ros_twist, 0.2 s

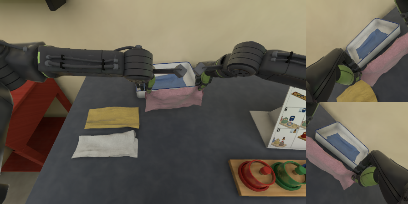R 498 -180 190, 6 1 -100, 97 23 6, 0, tips 14 37 125, 19 51 126, 4 50 125, -13 47 122, -28 49 109. L 480 13 189, 6 0 -100, -100 6 -6, 0, tips 15 -40 123, 17 -52 126, 4 -49 125, -13 -47 122, -27 -49 109. Base. Head 0 50. Camera 97 -1 570, 64 0 -77, 0 -100 0

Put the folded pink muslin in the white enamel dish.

right_twist: {linear: {x: -0.017, y: 0.000, z: 0.008}, angular: {x: 0.00, y: -0.01, z: 0.00}}
right_gripper: {position: 0.000}
right_thumb: {thumb_x: 0.000, thumb_y: 0.000, thumb_z: 0.000}
right_index: {index_x: 0.000, index_y: 0.000, index_z: 0.000}
right_middle: {middle_x: 0.000, middle_y: 0.000, middle_z: 0.000}
right_ring: {ring_x: 0.000, ring_y: 0.000, ring_z: 0.000}
right_little: {little_x: 0.000, little_y: 0.000, little_z: 0.000}
left_twist: {linear: {x: -0.017, y: 0.000, z: 0.008}, angular: {x: 0.00, y: -0.02, z: 0.01}}
left_gripper: {position: 0.000}
left_thumb: {thumb_x: 0.000, thumb_y: 0.000, thumb_z: 0.000}
left_index: {index_x: 0.000, index_y: 0.000, index_z: 0.000}
left_middle: {middle_x: 0.000, middle_y: 0.000, middle_z: 0.000}
left_ring: {ring_x: 0.000, ring_y: 0.000, ring_z: 0.000}
left_little: {little_x: 0.000, little_y: 0.000, little_z: 0.000}
cmd_vel: {linear: {x: 0.115, y: 0.000}, angular: {z: 0.00}}
head: {pan: 0.00, tilt: 0.00}
